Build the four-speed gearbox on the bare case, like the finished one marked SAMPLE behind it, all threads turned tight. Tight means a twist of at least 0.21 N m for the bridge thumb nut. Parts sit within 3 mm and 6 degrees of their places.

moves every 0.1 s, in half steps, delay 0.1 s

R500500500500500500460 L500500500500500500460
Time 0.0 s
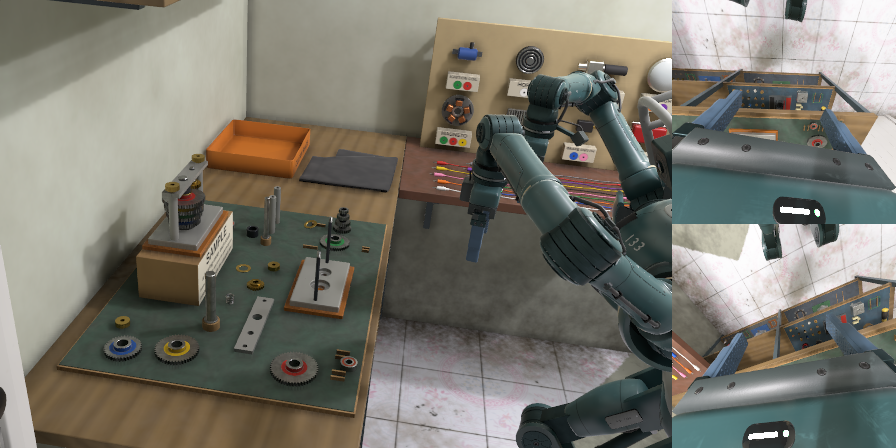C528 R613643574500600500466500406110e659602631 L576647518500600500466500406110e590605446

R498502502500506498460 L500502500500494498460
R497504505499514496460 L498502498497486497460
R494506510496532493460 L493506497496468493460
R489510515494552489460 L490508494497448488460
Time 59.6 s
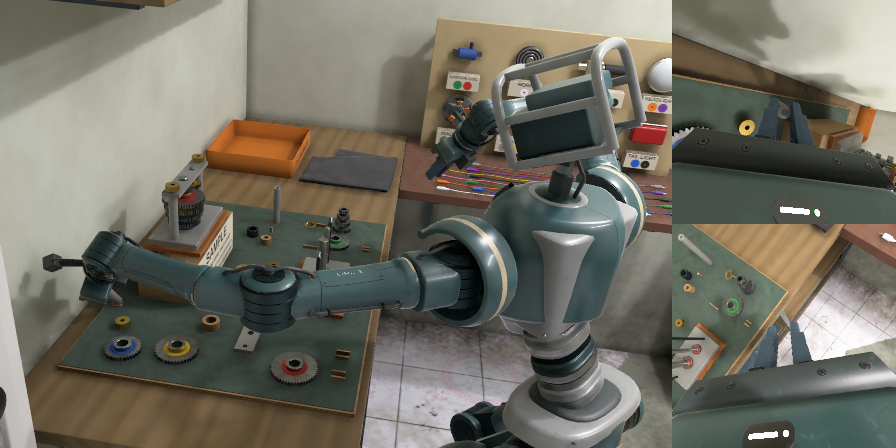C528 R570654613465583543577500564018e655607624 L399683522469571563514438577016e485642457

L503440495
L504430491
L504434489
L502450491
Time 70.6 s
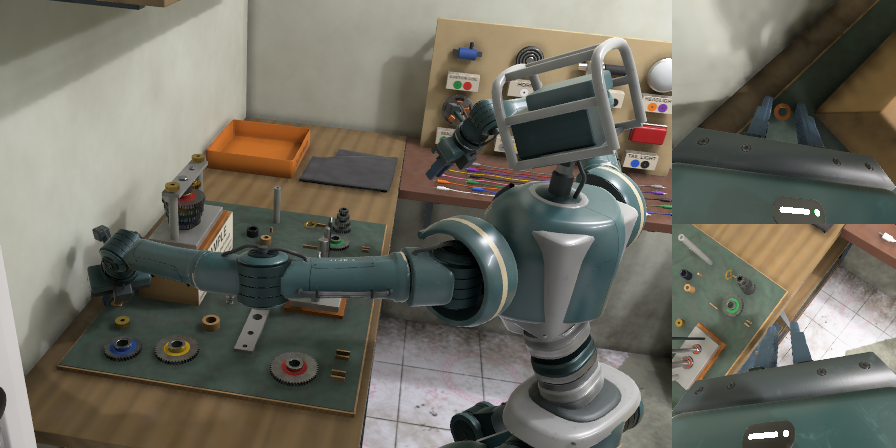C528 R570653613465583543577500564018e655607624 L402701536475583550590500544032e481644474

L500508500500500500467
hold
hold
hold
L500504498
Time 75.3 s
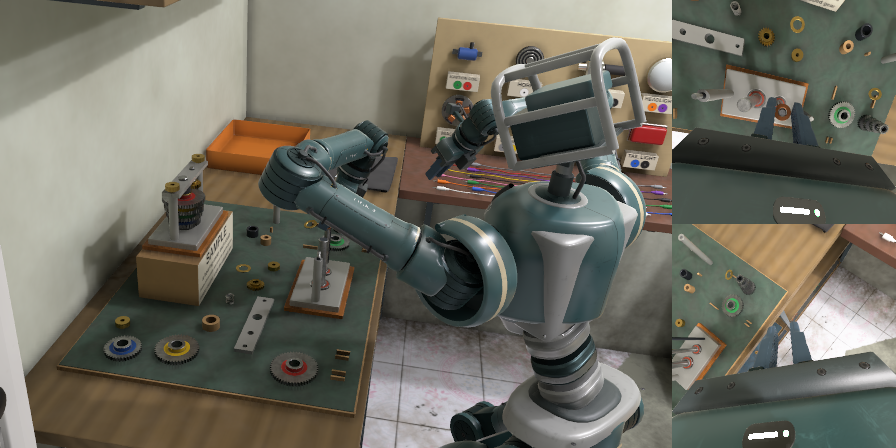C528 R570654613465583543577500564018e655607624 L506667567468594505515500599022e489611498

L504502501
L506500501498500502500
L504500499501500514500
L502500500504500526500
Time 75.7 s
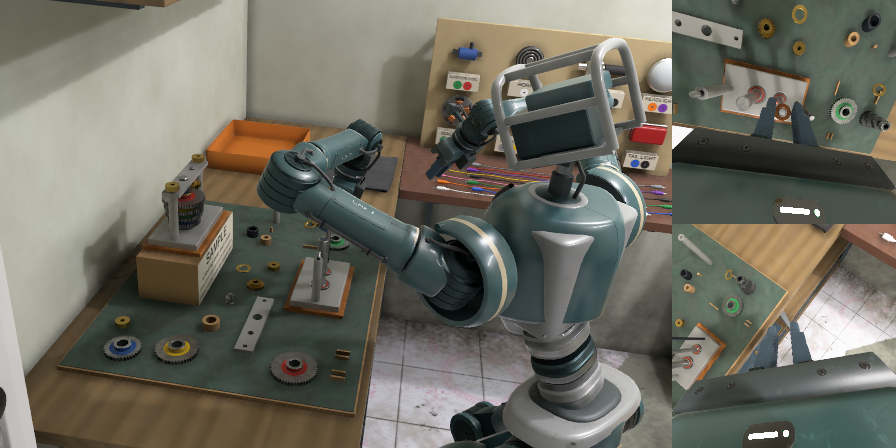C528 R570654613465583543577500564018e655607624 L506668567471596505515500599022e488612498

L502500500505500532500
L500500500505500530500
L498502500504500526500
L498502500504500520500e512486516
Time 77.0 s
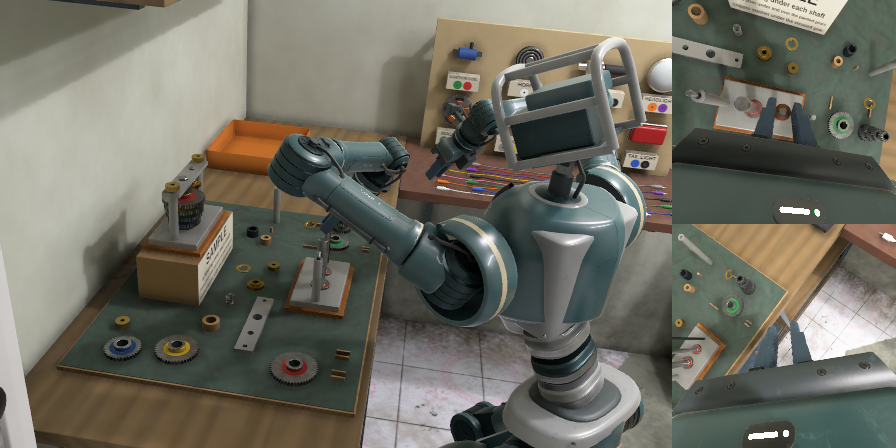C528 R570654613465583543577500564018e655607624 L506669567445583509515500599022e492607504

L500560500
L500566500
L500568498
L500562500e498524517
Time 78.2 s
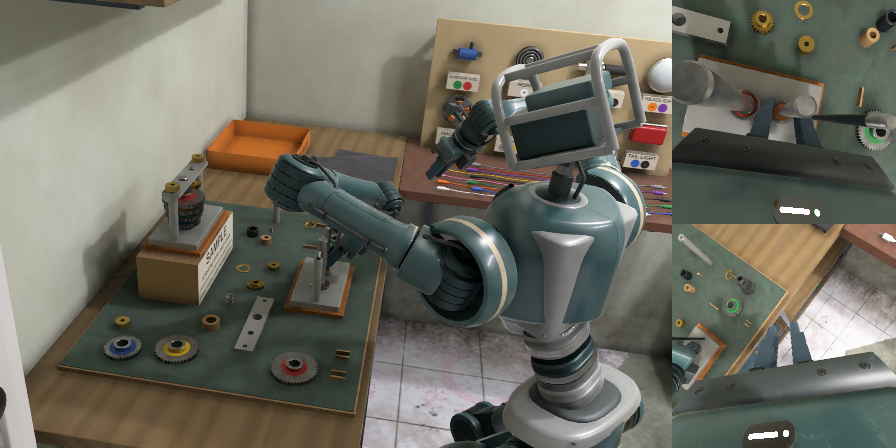C528 R570654613465583543577500564018e655607624 L506693567445583508515500599030e490618511

L502498500
L508488498
L516474499
L532452495
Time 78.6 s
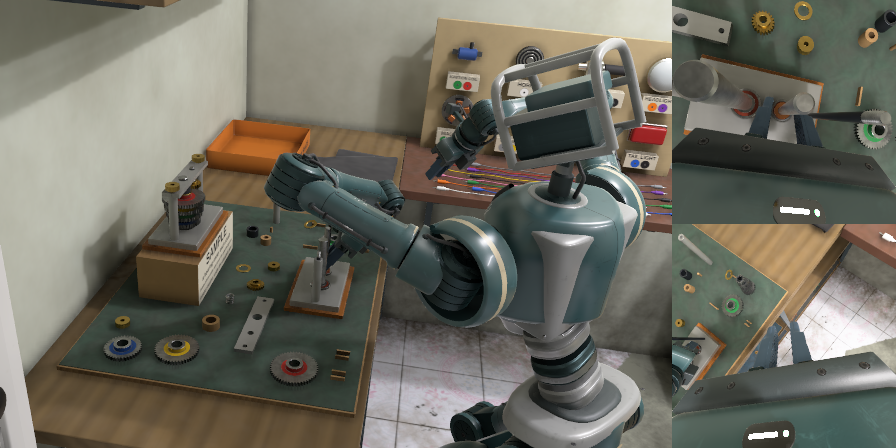C528 R570654613465583543577500564018e655607624 L507691567445583508515500599030e491618511

L546432494500502500500
L552416493500506500500
L552406495500510500500e523444493
L540406497500520500500e518446480
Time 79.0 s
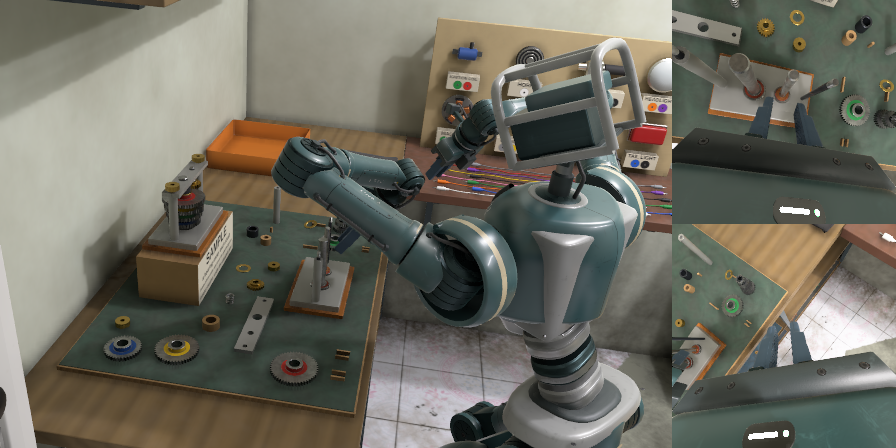C528 R570654613465583543577500564018e655607624 L516676566445583510518500598030e493611511

L527412500500530500500
L509430504500536500500
L497446507500538500500
L488460509500540500500
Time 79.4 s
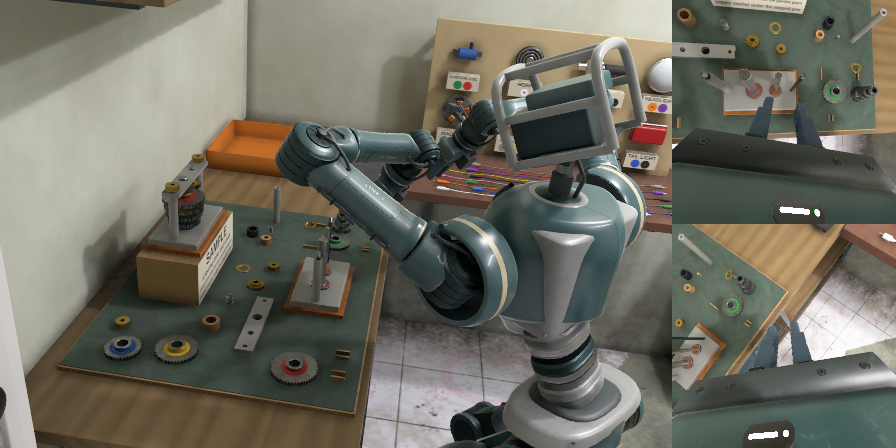C528 R570654613465583543577500564018e655607624 L521659566448583522539500592030e495602505

L483466508500540500500
L481468508500540500500
L481470508500538500500
L481482508500536500500
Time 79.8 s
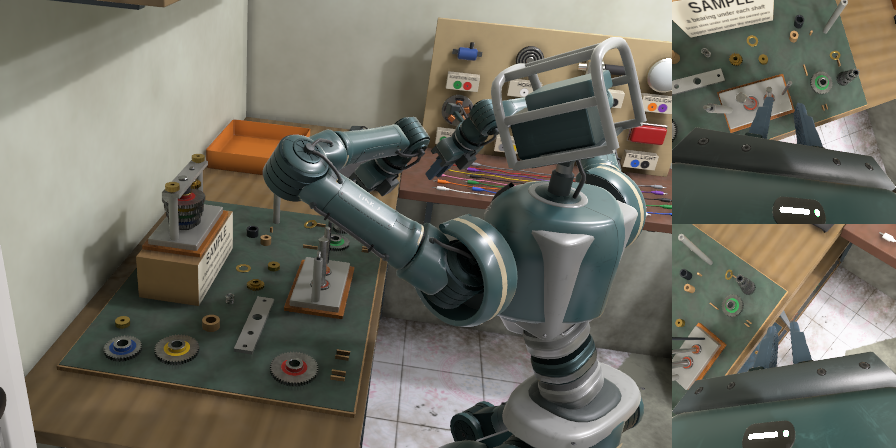C528 R570654613465583543577500564018e655607624 L518652568457583536564500577030e491604494

L485496507500532500500
L491512504500520500500
L498524500500508500500
L500518500
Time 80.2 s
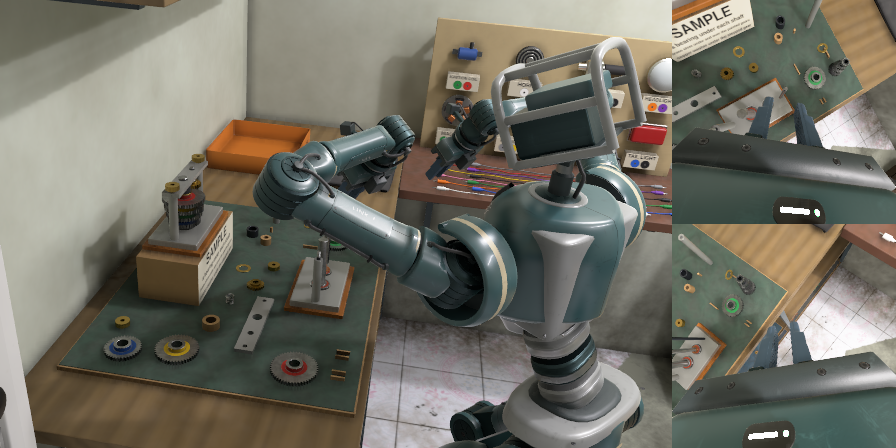C528 R570654613465583543577500564018e655607624 L515652569464583543577500564030e488609487

L500508500
hold
hold
hold
B501498507
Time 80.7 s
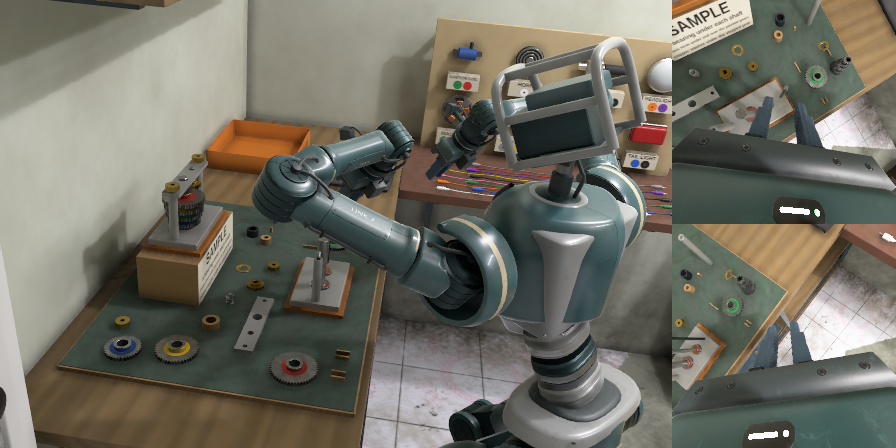C528 R570654613465583543577500564018e655607624 L515654569464583543577500564030e487610487

B503493519
B506488534
B508483546
B510480557
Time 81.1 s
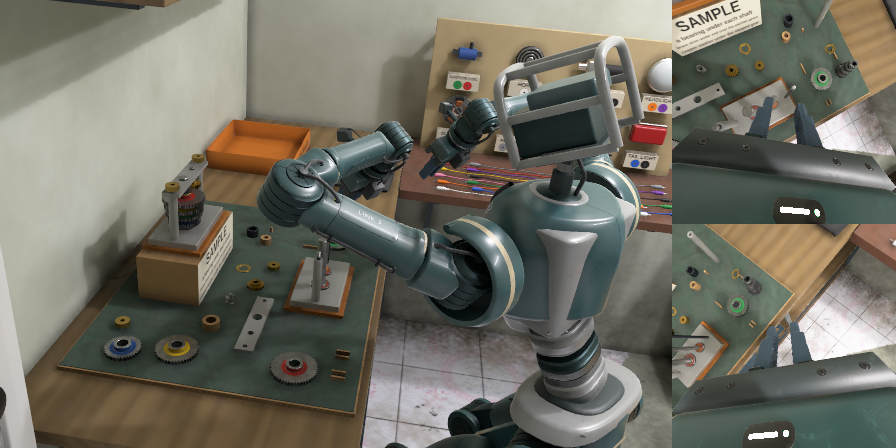C528 R564654613462583541573500569018e650607629 L513654566462583541572500569030e490610483

B512477566
B514475572
B515473576
B515473578
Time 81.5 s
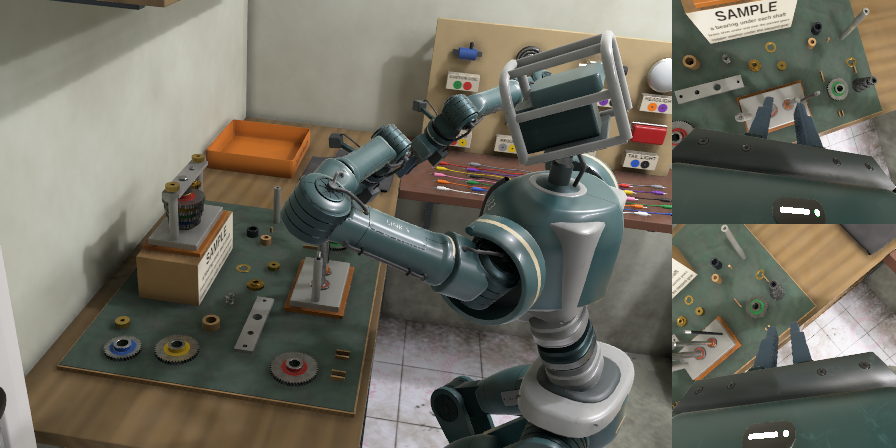C528 R549654613455583533558500581018e631607643 L508654556454583533558500582030e500610471

B514474577
B513476572
B512477565
B510480556
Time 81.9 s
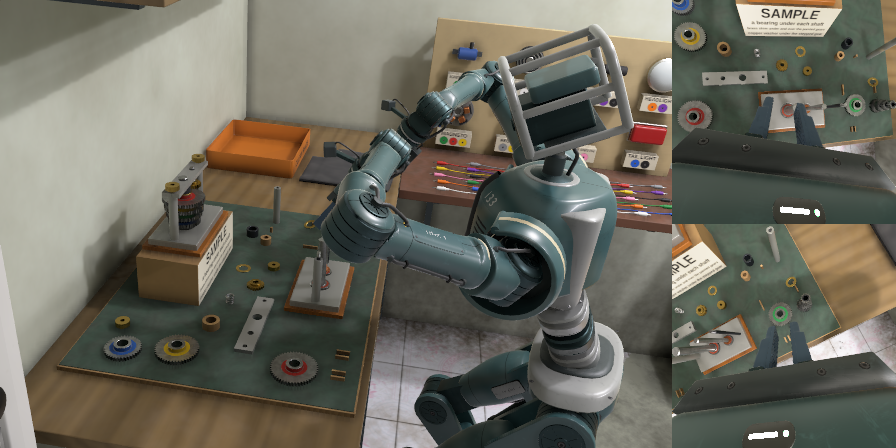C528 R532654608449583522539500592018e605607657 L504654544448583522539500592030e515610460

B508484545
B505489532
B503494518
hold
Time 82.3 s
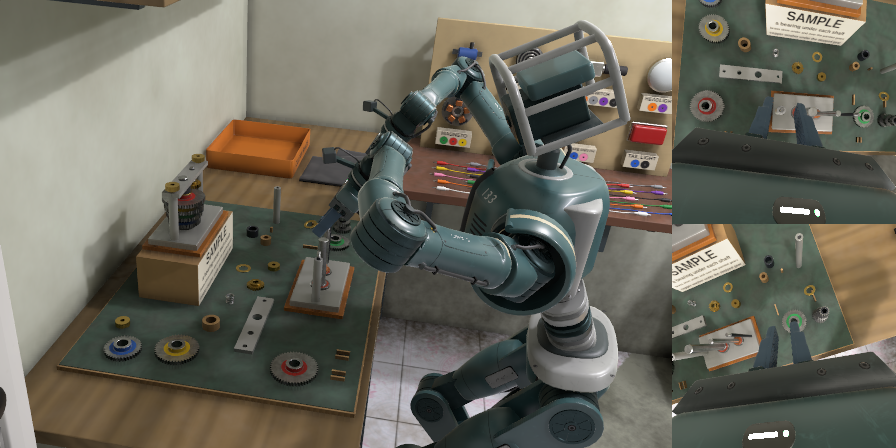C528 R523654605447583516528500596018e588607662 L503654537446583515527500596030e526610454

hold
hold
hold
hold
R500488502 L500488500
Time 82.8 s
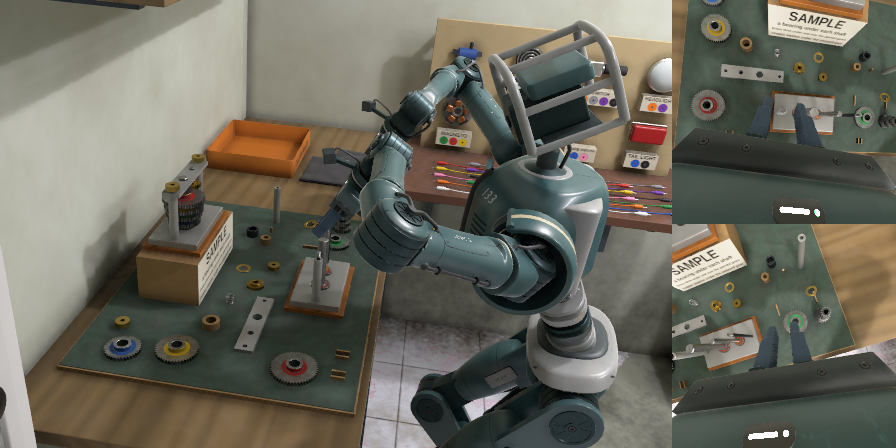C528 R523654604446583516527500596018e587607662 L503654537446583515527500596030e527610454

R499480506500500500525 L497480505500500500518
R496500528500496500500 L480490519500498500500
R491532551500492500500 L459512536500496500500
R488560568500490500500 L444536551500496500500
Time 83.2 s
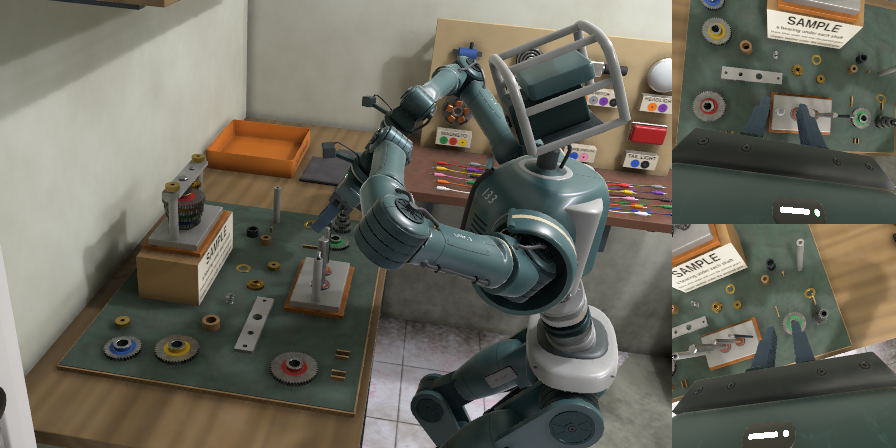C528 R522652606446583515527500596027e589608663 L502651538446583515526500596042e526609456

R489574572500490500500 L439552557500496500500
R489580572500492500500 L439560557500494500500
R489582572500492500500e550554530 L437560559500494502500e470522568
R491580563500492500500e544546521 L435560559500494502500e474522567
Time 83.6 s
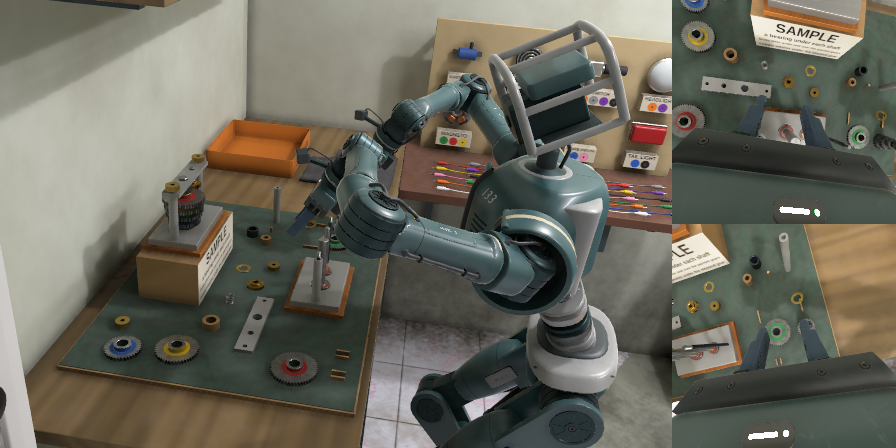C528 R520666621445583511520500598043e598621672 L489661550446583513523500597048e519613468

R494574548500492502500e532538515 L435560559e476528569
R496558528 L435562557500496502500
R498538509 L437560557500494502500
R500518500 L437560559500494500500
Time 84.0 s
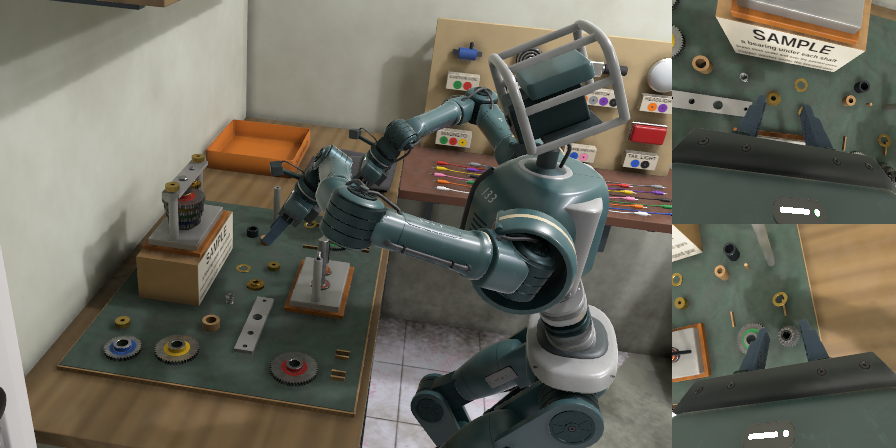C528 R519681631444583508515500599043e605629676 L476673562445583511519500598048e514619482

L439560557500496500500
L449562546500496502500
L461560535
L478548521
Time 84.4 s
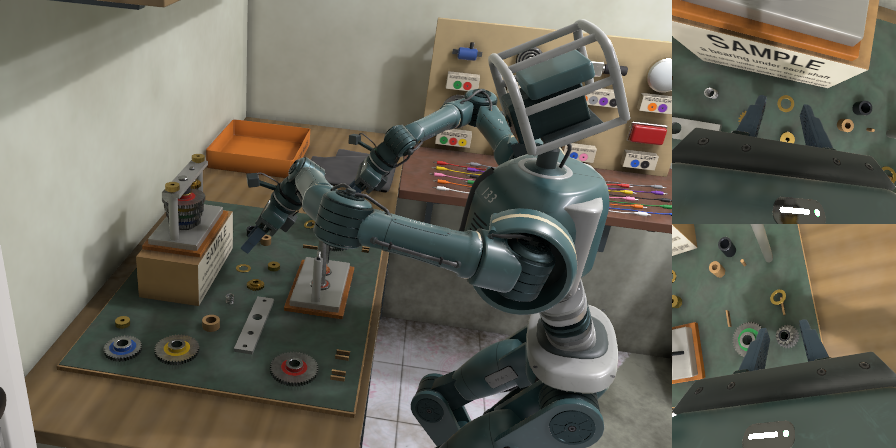C528 R519684631444583508515500599043e605630676 L464686573445583508515501599048e512628497

L492534508
L498516500
hold
hold
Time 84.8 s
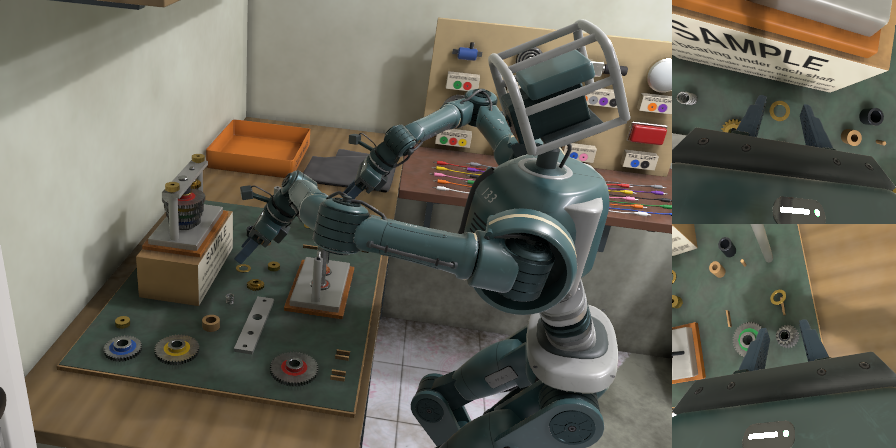C528 R519683631444583508515500599043e605630676 L461694576445583508515500599048e512633501

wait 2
L500506500502500500495
L500514500
L498526498
L498532498
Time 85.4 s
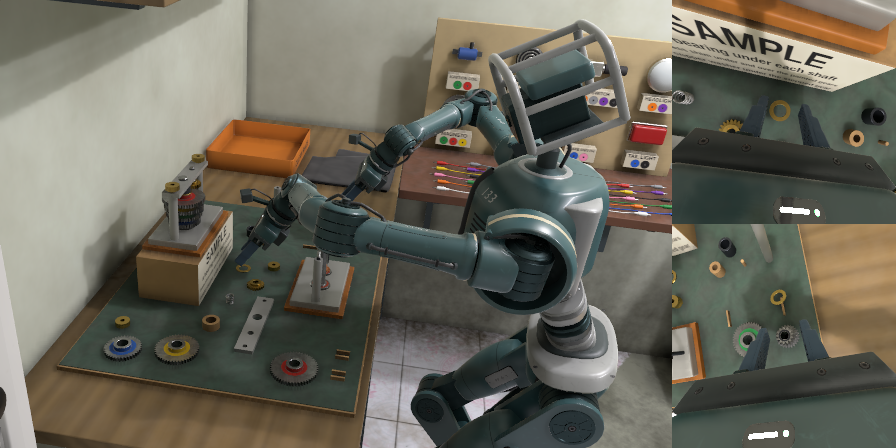C528 R518683631444583508515500599043e605630676 L461696576445583509515499599043e511633501

L498528498
L498520498
L498514498
L500514500
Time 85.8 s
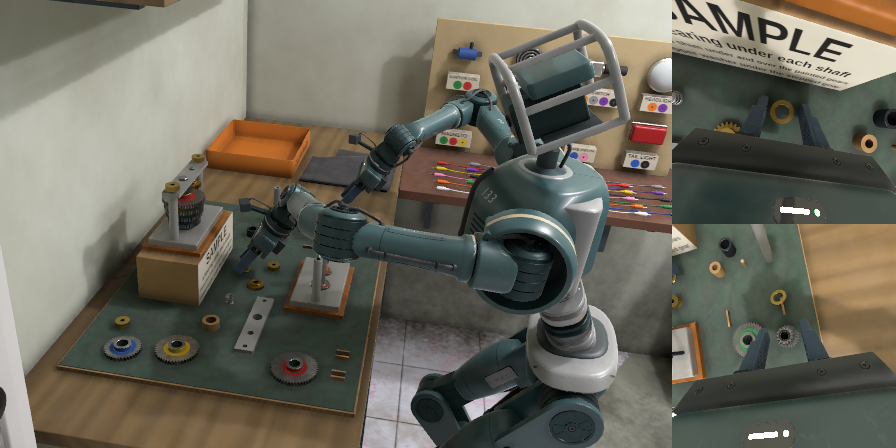C528 R519683631444583508515500599043e605630676 L460701576445583509515499599043e511636501

L502512500
hold
hold
L502512500500500498460
L502512500500500498460
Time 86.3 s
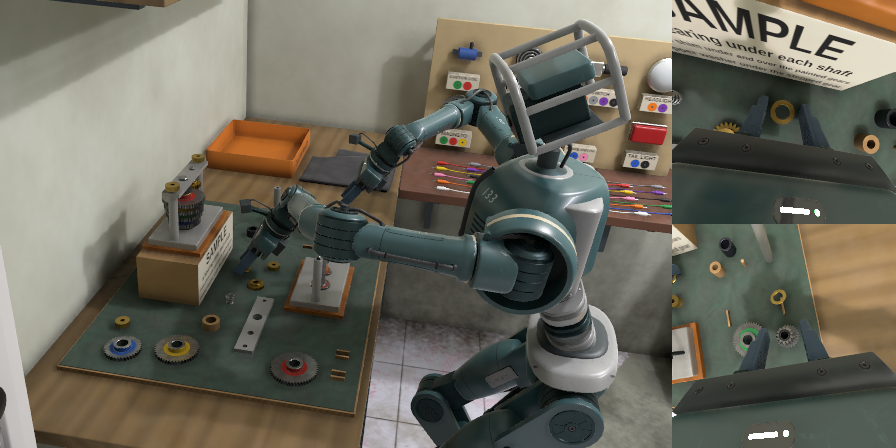C528 R519683631444583508515500599043e605630676 L460701576444582509515500599043e511637501

L502512500499500496460
L500512500499500496466
hold
hold
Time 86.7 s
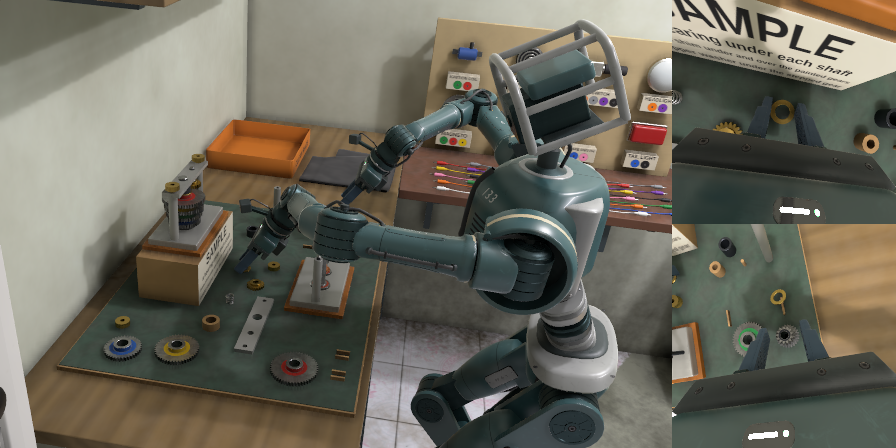C528 R519683631444583508515500599043e605630676 L460701576444583509515500599032e511637502

L502502500
L502486498e500486500
L511462494e502466489
L528438486e501456477
L548428475
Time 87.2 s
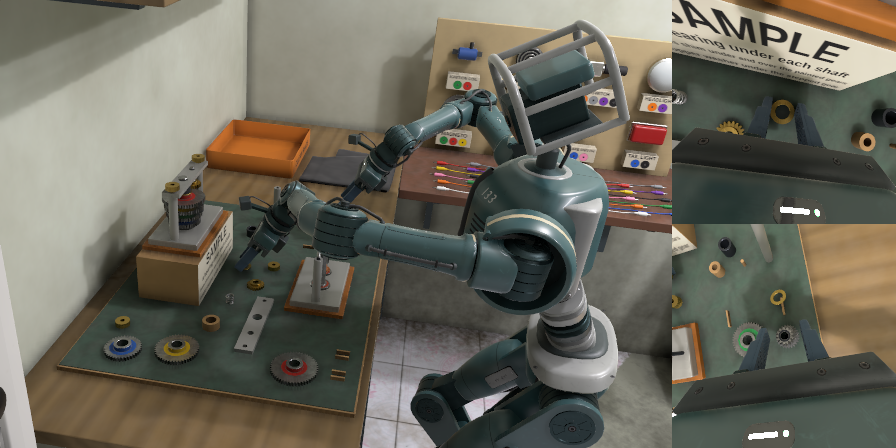C528 R518684631444583508515500599043e605630676 L460700575445583508515500599032e511634501

L564426465500498500500
L575428461
L577428460
L577428460
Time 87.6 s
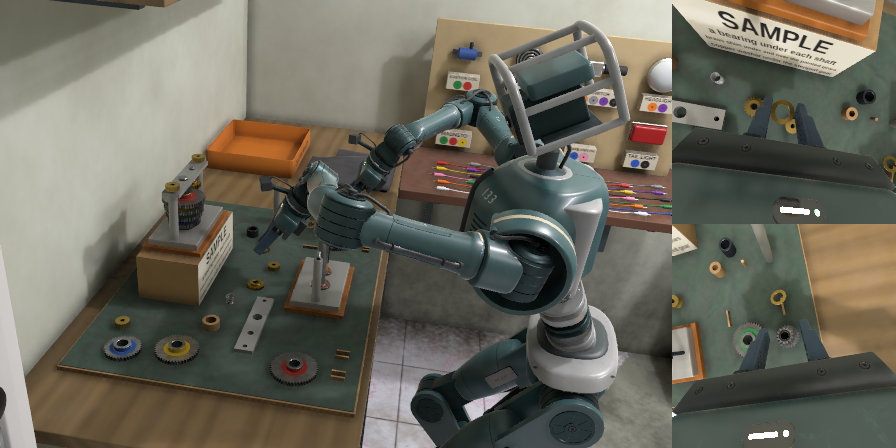C528 R518683631444583508515500599043e605630676 L473683569444583509515500599032e512624491

L578428462
L580428462e520450461
L578428462e523450464
L574444463e522460469
